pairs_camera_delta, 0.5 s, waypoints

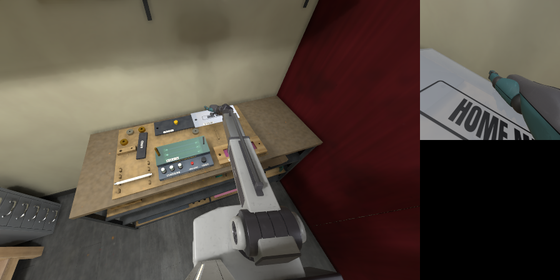R 1 -199 1117, -30 45 84, -29 -88 37, 0, tips 54 100 78, 22 31 62, 5 28 59, -11 26 54, -27 32 62. Base. Camera 1658, 0 -60 -80

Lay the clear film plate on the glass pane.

position x=-76 y=+57 z=-80 rotation rx=-0.5 ry=+0.0 rz=+0.0 thumb thumb_x=+2 thumb_y=-1 thumb_z=+1 index index_x=+0 index_y=+2 index_z=-4 middle middle_x=+0 middle_y=+3 middle_z=-5 ring ring_x=+0 ring_y=+2 ring_z=-8 little little_x=+0 little_y=-1 little_z=-4 | base forward=+0 left=+0 turn_left=+0.0
